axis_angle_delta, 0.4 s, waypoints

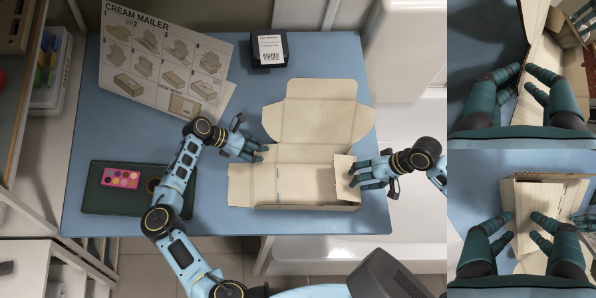R 462 -122 942, -1 50 -87, -1 87 50, 27, tips 19 -22 131, 19 21 131, -19 22 131, -19 -21 131. L 558 156 894, -2 -85 -53, -74 -34 58, 6, tips 18 13 131, 19 -9 131, -19 -10 131, -19 13 131. Base. Camera -14 242 2159, 41 2 -91, 5 -100 0

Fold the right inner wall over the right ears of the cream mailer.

right position: 0.0 0.0 -0.1; rotation: 0.70 0.47 0.54 0.1; gripper: 2.7; index: 0.0 0.0 0.0; middle: 0.0 0.0 0.0; ring: 0.0 0.0 0.0
left position: -0.8 0.0 0.4; rotation: -0.10 -0.97 -0.22 13.5; gripper: 0.2; thumb: 0.0 0.1 0.0; index: 0.0 0.5 0.0; middle: 0.0 0.0 -0.1; ring: 0.0 -0.4 0.0
base: 0.0 0.0 0.0
